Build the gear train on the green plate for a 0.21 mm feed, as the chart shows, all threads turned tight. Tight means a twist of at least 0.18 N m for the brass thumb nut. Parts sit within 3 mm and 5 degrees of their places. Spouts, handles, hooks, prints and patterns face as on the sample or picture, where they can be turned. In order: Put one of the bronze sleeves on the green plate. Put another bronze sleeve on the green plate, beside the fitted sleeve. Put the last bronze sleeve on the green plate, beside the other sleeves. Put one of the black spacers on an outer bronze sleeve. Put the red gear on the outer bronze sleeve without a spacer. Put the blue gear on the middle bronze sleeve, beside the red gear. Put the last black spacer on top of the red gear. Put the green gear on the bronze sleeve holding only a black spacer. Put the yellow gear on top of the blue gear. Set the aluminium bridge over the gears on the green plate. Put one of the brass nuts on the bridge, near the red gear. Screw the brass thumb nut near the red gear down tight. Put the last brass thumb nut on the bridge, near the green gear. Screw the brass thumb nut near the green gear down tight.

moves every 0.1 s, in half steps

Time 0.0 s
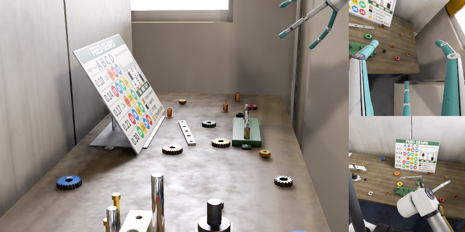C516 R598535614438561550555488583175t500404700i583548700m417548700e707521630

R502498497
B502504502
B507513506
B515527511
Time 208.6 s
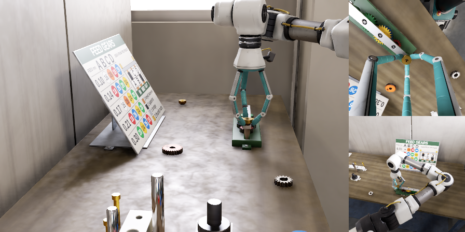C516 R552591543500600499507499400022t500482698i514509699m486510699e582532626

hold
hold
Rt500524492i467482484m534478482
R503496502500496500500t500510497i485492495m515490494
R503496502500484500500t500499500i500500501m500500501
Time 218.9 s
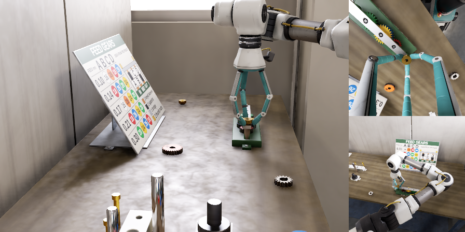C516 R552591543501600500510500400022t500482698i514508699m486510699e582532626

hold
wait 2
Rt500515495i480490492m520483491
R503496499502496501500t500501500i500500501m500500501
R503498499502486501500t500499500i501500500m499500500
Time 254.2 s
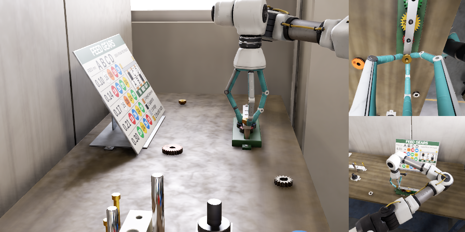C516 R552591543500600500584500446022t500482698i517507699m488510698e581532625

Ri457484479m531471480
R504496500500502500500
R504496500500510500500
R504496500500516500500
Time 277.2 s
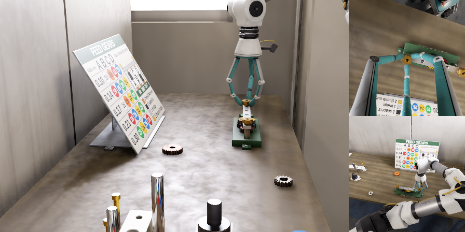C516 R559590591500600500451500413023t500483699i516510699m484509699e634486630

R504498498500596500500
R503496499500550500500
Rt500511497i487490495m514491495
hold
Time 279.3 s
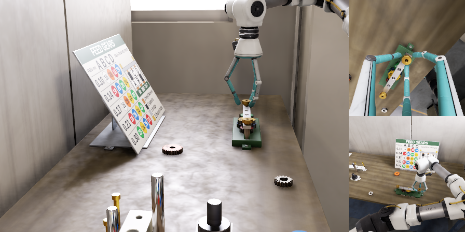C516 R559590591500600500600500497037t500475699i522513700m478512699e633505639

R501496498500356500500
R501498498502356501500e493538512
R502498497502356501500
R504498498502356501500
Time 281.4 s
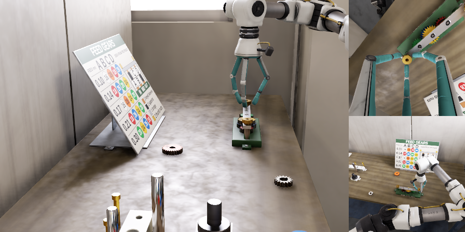C516 R559590591500600500401500484036t500476699i521512700m478512699e631525644

R504498498500508500500i496497500
R501498498500512500500t500505500i496497500m504498500
R501498498500522500500t500505500i496497500m504497500
R501498498500540500500t500505500i499500500m504497500
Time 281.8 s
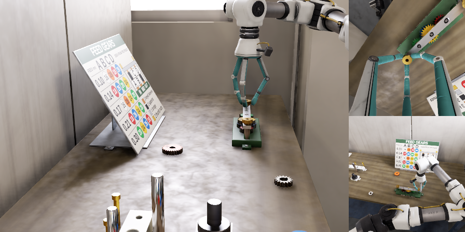C516 R559590591500600500400500492026t500481700i518510700m483510700e631525644

R503498499500574500500t500503499i495498498m504497498e501492498
R501498498500608500500t500507497i489495496m509495496
R501498498500632500500t500509496i486493495m511493495e501486498
R501496498500640500500m511493496
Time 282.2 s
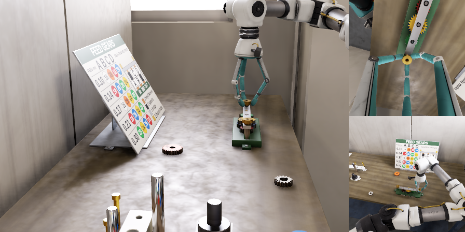C516 R559590591500600500410500545024t500482699i517509699m484509699e631522643

R503496499500642500500t500509497
R503496499500642500500t500510497i486493495m512493496e505478496
R503496499500642500500t500511497i485493495
R501496498500642500500
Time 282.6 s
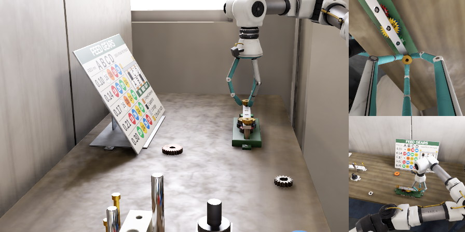C516 R559590591500600500474500596023t500482699i517509699m485509699e631518643

R503496499500644500500e503476495
R503498499500644500500
R502498501500644500500
R502496501500642500500e504472493
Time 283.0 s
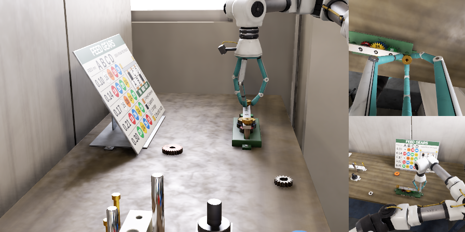C516 R559590591500600500555500583023t500482699i516509699m484509699e632513642

R503496499500642500500
R503498499500642500500
R503498499500642500500e504468490
R503496499500642500500
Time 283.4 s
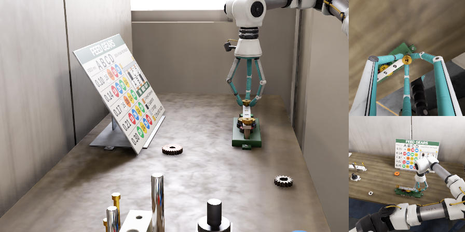C516 R559590591500600500599500514023t500482699i516509699m484509699e633507640

R504496500500642500500
R504496500500644500500e501462487
R503498499500644500500
R503498499500644500500i487492495m514493495
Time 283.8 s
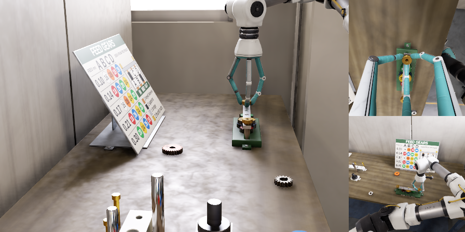C516 R559590591500600500576500435023t500482699i516509699m484509699e634501638

R503498499500642500500e498458480
R504496498500642500500
R503496499500642500500
R503496499500642500500e497450472
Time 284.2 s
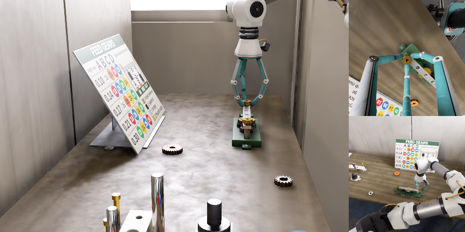C516 R559590591500600500502500400023t500483699i516509699m484509699e634492633

R503498499500642500500
R504498498500634500500
R503496499499596502500
R503496499499550502500
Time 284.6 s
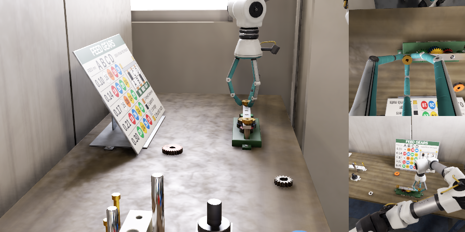C516 R559590591500600500431500427023t500483699i517509699m485510699e633482627

hold
hold
R503496499500500500500i485493495m512491495
Rt500507498i489495497m509493497
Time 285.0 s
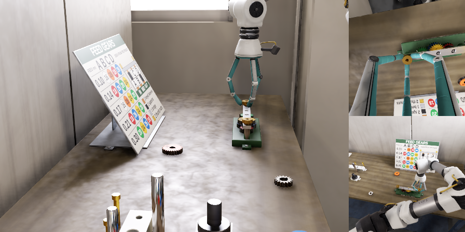C516 R559590591500600500426500432023t500483699i517509699m485510699e634482627

Rt500502499i496498499m503498499
R501498498500496500500t500499500i501500500m500501500
R501498498500486500500t500499500i501500500m499501500
R501498498500468500500t500498500i502500500m499501500e497524517
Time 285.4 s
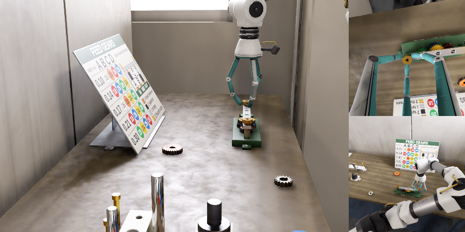C516 R559590591500600500428500431027t500481699i518510700m483510699e633482627

R504498498500430500500t500498500i502501500m498501500
R504498498500394500500t500495500i504502500m496502500
R503498499500368500500i503502500e498560537
R501498498502360501500
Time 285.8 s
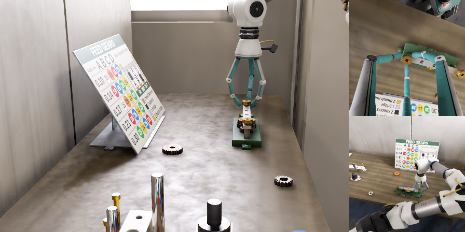C516 R559590591500600499473499404035t500476699i522512700m480512699e634489632

R501498498502356501500i500501500e496562533
R502496497502356501500m499500500
R503496499500356500500
R503498499500356500500e493552522
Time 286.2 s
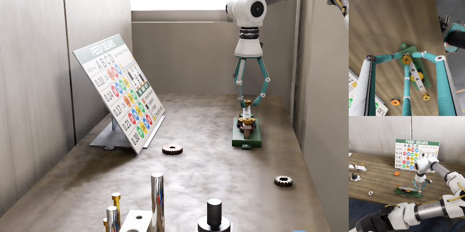C516 R559590591500600500555500416037t500476699i522513700m478513700e634498637

R503498499500356500500
R501498498502354501500
R501498498502356501500e493544515
R502498497502356501500
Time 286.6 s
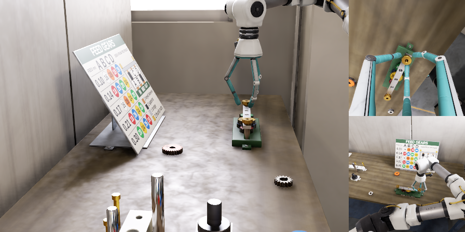C516 R559590591500600500599500487037t500476699i522513700m478513700e633506640

R504498498500356500500
R503496499500356500500e494538510
R501496498500356500500
R501498498502356501500
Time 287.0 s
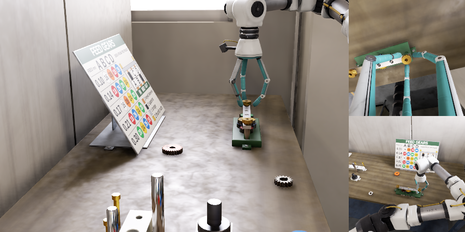C516 R559590591500600500575500566037t500476699i522513700m478513700e633512641

R501498498500354500500e495534508
R502498497500354500500
R501496498500356500500
R503498499500356500500e496530507
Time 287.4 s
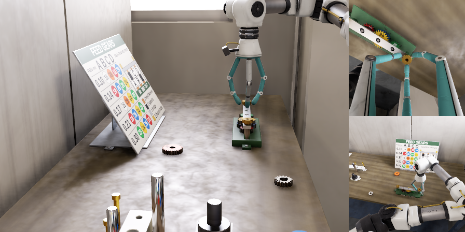C516 R559590591500600500498500600037t500476699i522513700m478513700e632517643

R503498499500356500500
R503498499500356500500
R501498498500356500500e495526504
R501498498500356500500
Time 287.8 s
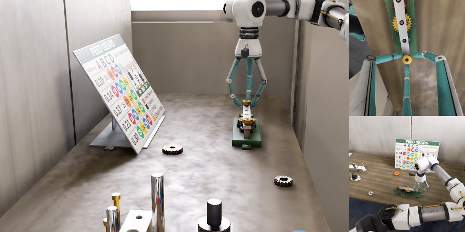C516 R559590591500600500424500564037t500476699i522513700m478513700e631521643

R501498498500356500500
R501496498500364500500e497524505
R504496498500402500500
hold
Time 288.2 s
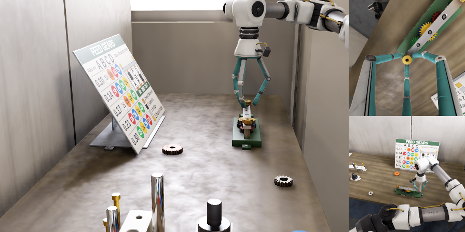C516 R559590591500600500400500491037t500476699i522513700m478513700e630525644

hold
R501498498
hold
hold
hold
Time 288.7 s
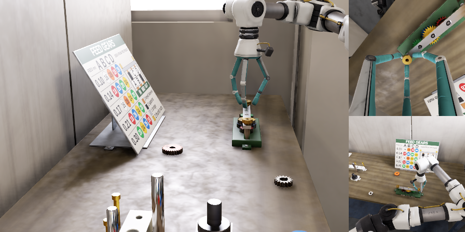C516 R559590591500600500401500484037t500476699i522513700m478513700e630526644

Rt500504501i495497500m504497500
R503498499499504502500
R503498499499506502500t500505500i495497500m504497500
R503498499500512500500t500506500i495497500m505498500
